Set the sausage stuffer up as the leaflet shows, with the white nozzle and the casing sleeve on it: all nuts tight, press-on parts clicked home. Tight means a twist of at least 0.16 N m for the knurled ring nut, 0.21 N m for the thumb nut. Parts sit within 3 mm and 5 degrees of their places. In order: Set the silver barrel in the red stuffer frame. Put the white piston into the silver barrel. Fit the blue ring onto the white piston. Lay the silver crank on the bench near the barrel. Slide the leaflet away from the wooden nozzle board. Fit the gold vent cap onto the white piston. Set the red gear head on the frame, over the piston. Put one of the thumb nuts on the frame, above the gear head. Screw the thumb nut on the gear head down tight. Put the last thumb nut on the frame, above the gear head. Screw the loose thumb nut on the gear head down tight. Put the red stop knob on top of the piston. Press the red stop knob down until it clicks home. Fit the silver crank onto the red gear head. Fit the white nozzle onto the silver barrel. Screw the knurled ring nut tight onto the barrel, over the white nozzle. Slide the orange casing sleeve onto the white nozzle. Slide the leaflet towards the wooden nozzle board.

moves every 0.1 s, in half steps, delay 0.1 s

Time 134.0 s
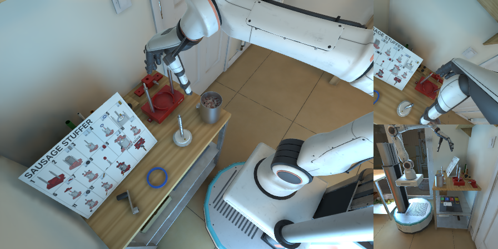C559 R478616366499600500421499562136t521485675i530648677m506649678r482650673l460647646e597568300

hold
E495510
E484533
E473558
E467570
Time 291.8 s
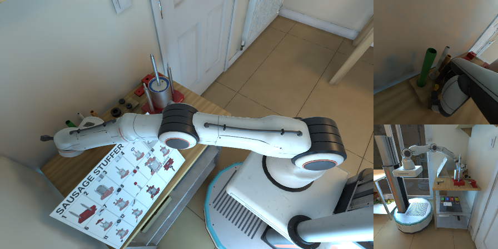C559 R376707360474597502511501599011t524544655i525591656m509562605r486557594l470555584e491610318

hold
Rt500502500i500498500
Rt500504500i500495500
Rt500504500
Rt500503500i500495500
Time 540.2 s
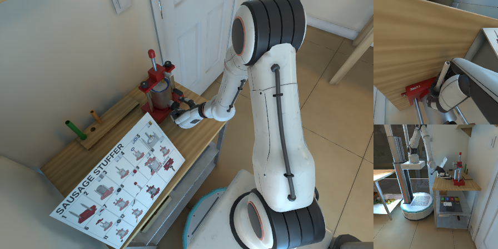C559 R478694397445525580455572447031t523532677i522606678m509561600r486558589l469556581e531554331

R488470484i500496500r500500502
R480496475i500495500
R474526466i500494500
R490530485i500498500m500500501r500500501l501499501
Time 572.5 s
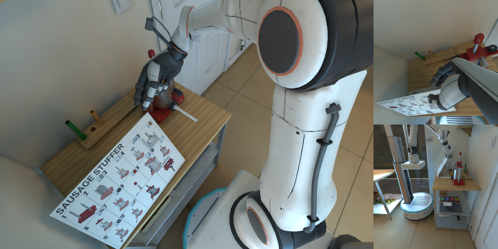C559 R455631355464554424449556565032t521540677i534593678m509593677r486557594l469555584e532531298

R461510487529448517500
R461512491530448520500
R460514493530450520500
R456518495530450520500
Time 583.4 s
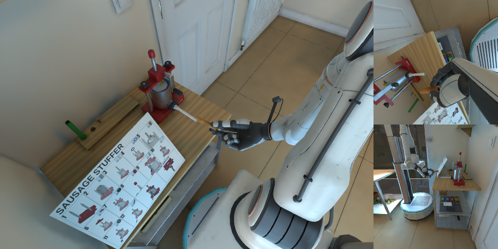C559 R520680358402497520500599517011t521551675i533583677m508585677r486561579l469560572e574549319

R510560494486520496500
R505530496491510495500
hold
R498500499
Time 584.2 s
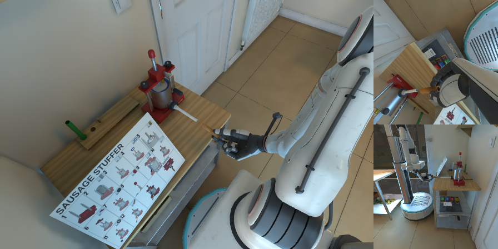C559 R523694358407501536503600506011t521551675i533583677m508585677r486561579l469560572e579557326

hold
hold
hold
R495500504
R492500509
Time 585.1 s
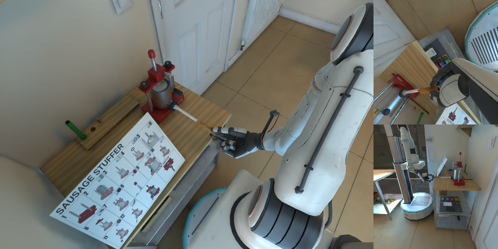C559 R521694361406501535503600506012t521551675i533583677m509585677r486561579l469560572e576558328

R489500515498498499500
R491500511
hold
hold
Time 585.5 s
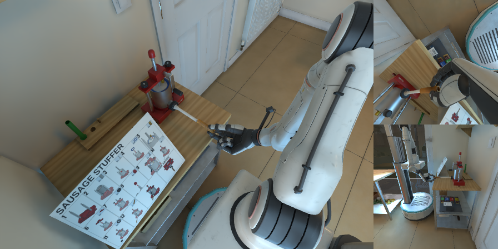C559 R519694365406502534504600505012t521551675i533583677m509585677r486561579l469560572e573558329

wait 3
R498500499
hold
R496500500
R496500500
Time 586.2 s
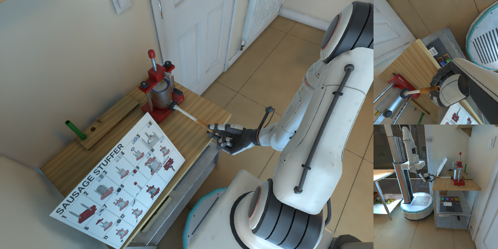C559 R518694365406502534504600505012t521551675i533583677m509585677r486561579l469560572e573558330

R496502500
R496502500
R496500500
R496500500
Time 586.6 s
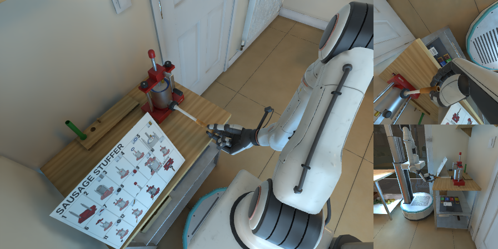C559 R517695365406502534504600505012t521551675i533583677m509585677r486561579l469560572e572558330

R494502499
hold
R496500500
R496498502t500510497m500491496
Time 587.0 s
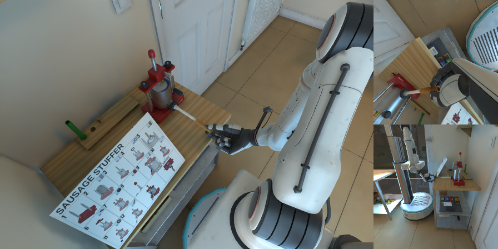C559 R516695365406502534504600505012t521551675i533583677m509585677r486561579l469560572e571559331

R495498504
R495498504
R495498504
R495498504
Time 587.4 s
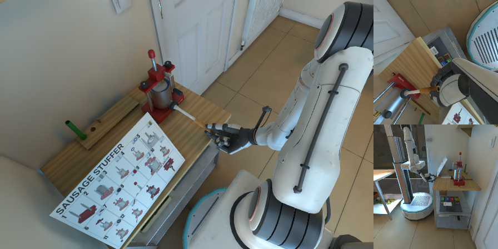C559 R515695366406502534504600505012t521551675i533583677m509585677r486561579l469560572e570558331

R494498503
R494500503
R496500502
hold
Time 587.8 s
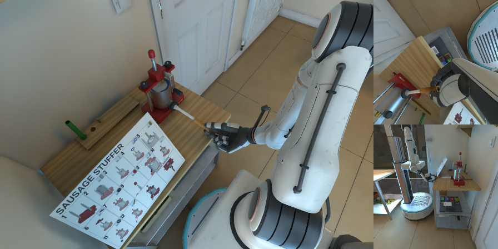C559 R514695367406502534504600505012t521551675i533583677m509585677r486561579l469560572e569558331

R498498499
hold
hold
R496500502
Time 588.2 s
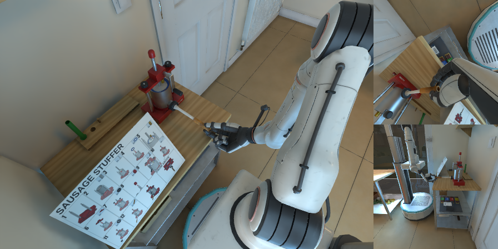C559 R514695367406502534504600505012t521551675i533583677m509585677r486561579l469560572e569558332

R492500507
R484498512
R480498514
R473500519
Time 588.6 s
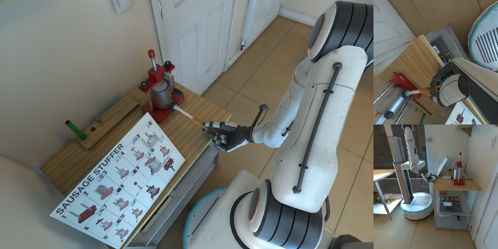C559 R513695368406502534504600505012t522551676i533583677m509584677r486561579l469560572e567558332

R468502523
R465502524502500501500
R464502525t499512497i500498500
R466502526
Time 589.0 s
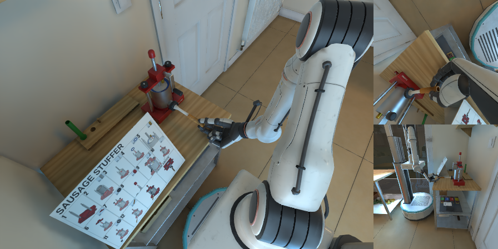C559 R507695373406503534505600504011t522550676i533582677m509583677r486561579l469560572e561558333

R469502526
R474502524
R478500522
R482500519
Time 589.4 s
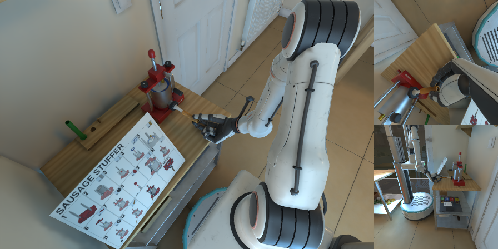C559 R500695379406503534505600504011t522550676i533582677m509583677r486561579l469560572e555558335

R485502514
R493502508
hold
hold
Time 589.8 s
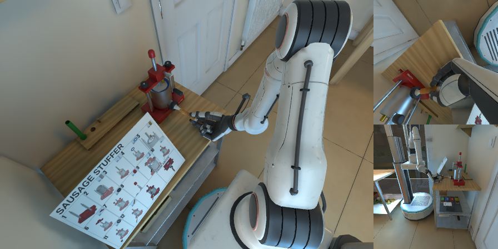C559 R498695381406503534505600504011t522551676i533582677m509584677r486561579l469560572e553558335

R496500502499500497500
R496498502495500493500
R499496502493500489500
R500496500491500488500
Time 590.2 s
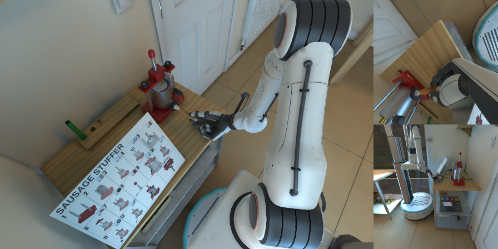C559 R497695382406507534508600502012t522551676i533582677m509585677r486561579l469560572e551556334

R500496500
hold
hold
R501500498499500497500t500508498i500499500m499493497
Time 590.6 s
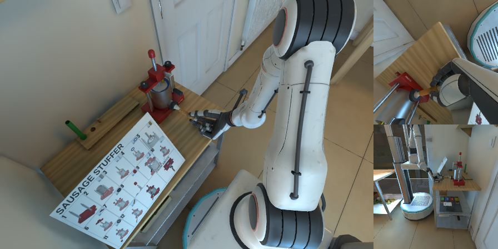C559 R497694382407513534513599498012t521551676i533582677m509585678r486561579l469560572e549553331

R501500498498500496500t500503499m500497499
R500498500496500495500t500499500i500501500m500501500
Rt500499500i500502500
R500500500498498496500t500499500i500503500m500502500
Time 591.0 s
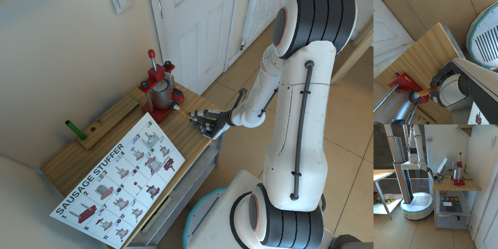C559 R497694382407515534514599497013t521550676i533582678m509586678r486561579l469560572e549552330

R501500498498500496500t500498500i500503500m500502500
R511498490t500494500i500506500m500506500r500499502l500499502
R525498477t501492500i500506500
R540498468t501495500m500502500r500497509l500498505
